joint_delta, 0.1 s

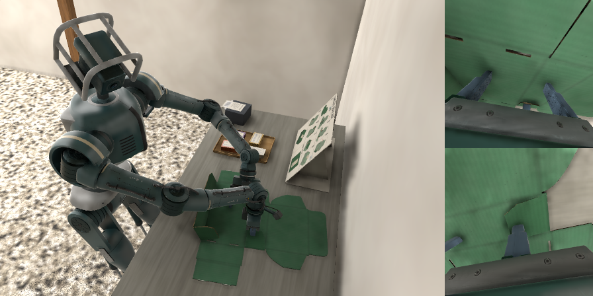R joints 73 -1 -91 38 80 -76 36, 579 -31 24, 1 0 -100, 9 -100 0, 0. L joints 58 33 -77 77 89 -58 130, 517 91 18, 5 -50 -86, 100 9 0, 100. Torso joints 423. Base. Camera 679 -941 1136, -19 76 -62, 97 26 2

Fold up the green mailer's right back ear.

R510543476590511504549501 L495497495499492507502501 T499 B500500500
